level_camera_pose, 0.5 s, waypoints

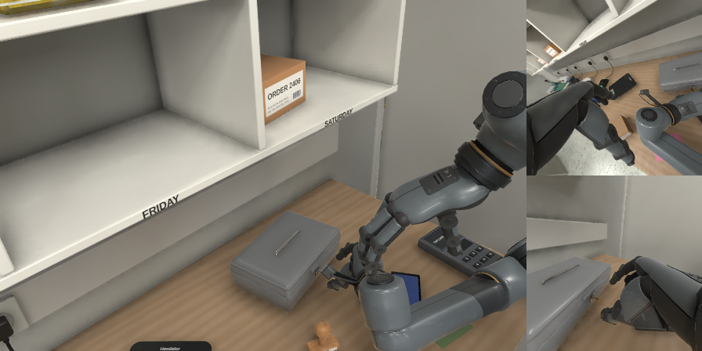R 122 643 667, -41 77 49, 50 -26 83, 31, tips 17 14 124, 26 79 125, 6 44 75, -13 40 67. L 176 394 444, 0 100 0, 100 0 0, 96, tips 17 13 122, 29 -106 123, 6 -107 125, -18 -107 121. Camera 708, -3 51 86, 100 6 0
R530661417459577549550474583031t500500500i500500500m500500500r500500500 L544598361500600500600500500096t500500500i500500500m500500500r500500500

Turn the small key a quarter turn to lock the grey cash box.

R529664418459577549550474583024t500504500i499495500m500500499
